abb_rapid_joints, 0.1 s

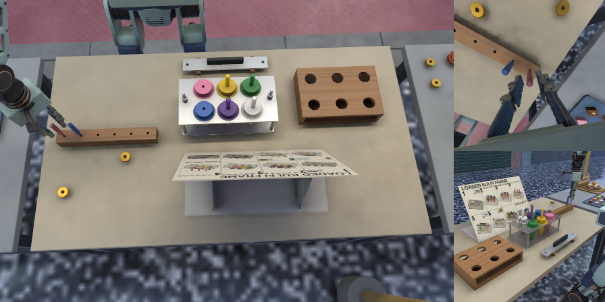R joints 33 40 2 100 -2 40 -73, 465 -259 110, 0 0 -100, 69 -72 0, 31. Torso joints 405. Base. Camera 866 207 1022, -32 2 -95, 5 100 1
MoveAbsJ [32.6,39.5,2.4,100.4,-2.3,40.3,-72.7], vmax, fine, tool0;
g_MoveTo 30.6;
Set_torso [404.8];
Set_base [0.0,0.0,0.0];

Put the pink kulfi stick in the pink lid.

MoveAbsJ [32.6,39.6,2.4,100.3,-2.3,40.4,-72.7], vmax, fine, tool0;
g_MoveTo 6.6;
Set_base [0.0,0.1,0.0];
